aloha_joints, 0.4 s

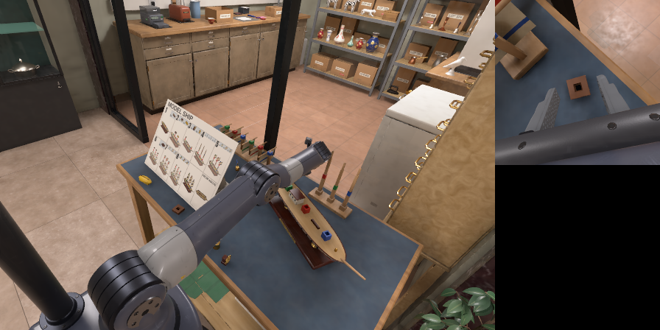R joints -1 86 9 32 69 112, 816 122 806, 28 50 -82, 87 -48 0, 55. Torso joints 438. Base. Camera 18 -305 1506, 59 52 -62, 70 -71 8
[-0.014, 1.497, 0.162, 0.559, 1.207, 1.961, 0.50, 0.438, 0.000, 0.000, 0.000]

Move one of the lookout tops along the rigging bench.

[-0.019, 1.524, 0.155, 0.562, 1.187, 1.955, 0.50, 0.438, 0.000, 0.000, 0.000]
